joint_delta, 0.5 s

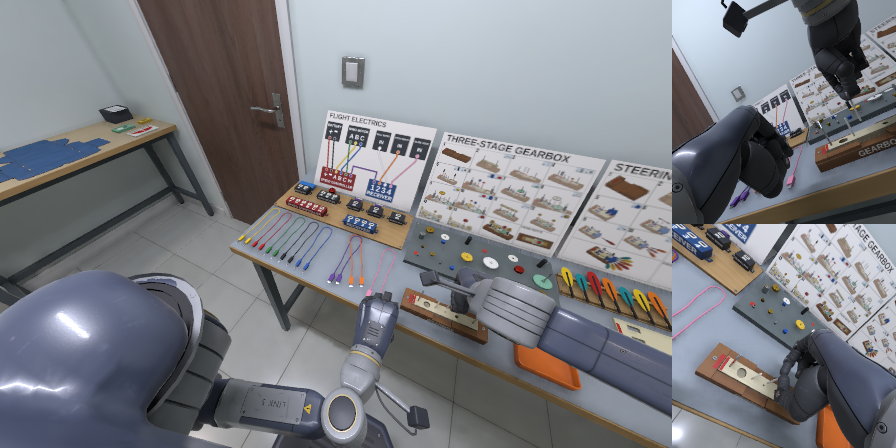R joints 41 81 -95 121 41 -85 84, 442 -106 83, 3 0 -100, 100 -2 3, 0, tips 17 38 106, 19 52 108, 7 44 65, -10 43 58, -22 41 53. L joints -74 -18 3 117 -83 -72 86, 373 18 70, 76 -7 -65, -65 -9 -75, 0, tips 21 -44 80, 18 -48 125, 6 -43 74, -10 -40 66, -22 -38 60. Torso joints 507. Base. Camera 106 34 572, 64 31 -70, 43 -90 0

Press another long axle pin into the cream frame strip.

R502495494500493503501500t500503499i501496498m500500502r500499502l501499502 Lt501499501i499499501m500500501r500500500l500500501 B500500500
